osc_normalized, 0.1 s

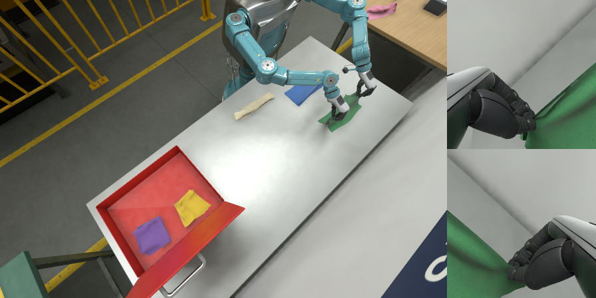R 732 -99 91, 13 0 -99, 99 2 13, 0, tips 15 38 125, 22 50 125, 5 49 125. L 729 105 91, 13 0 -99, -99 -2 -13, 0, tips 16 -38 125, 22 -49 125, 6 -49 125. Base. Camera 839 -872 1039, -32 21 -92, 63 78 -4

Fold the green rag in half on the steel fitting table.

[0.041, 0.003, 0.051, 0.000, -0.045, 0.000, 1.00, 0.000, 0.000, 0.000, 0.000, 0.000, 0.000, 0.000, 0.000, 0.000, 0.043, -0.001, 0.051, -0.001, -0.044, 0.001, 1.00, 0.000, 0.000, 0.000, 0.000, 0.000, 0.000, 0.000, 0.000, 0.000, 0.000, 0.000, 0.000]
